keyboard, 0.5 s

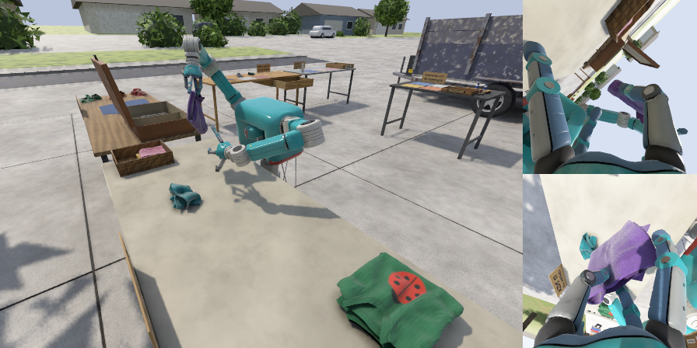R -323 237 1209, -3 96 -29, 100 4 2, 3, tips 0 -5 124, 75 0 122, 0 12 126, -83 0 119. L -218 456 1073, -62 16 77, -78 1 -63, 40, tips 0 27 123, 95 0 110, 0 -27 123, -96 0 108. Base. Camera 640, 0 49 87, 100 1 0

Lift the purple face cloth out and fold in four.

R> a6 s2 k1 e20 l5 x3 L> a6 r7 w11 q3
